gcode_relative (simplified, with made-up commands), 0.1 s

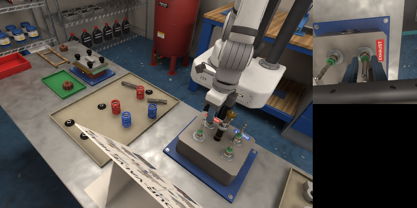R 376 100 129, 0 1 -100, -100 1 0, 26. Base. Camera 841 207 570, -59 -44 -68, -64 77 6

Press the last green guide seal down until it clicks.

G91 G1 X0.0 Y0.4 Z0.3 A0.0 B0.0 C0.0 S25.1
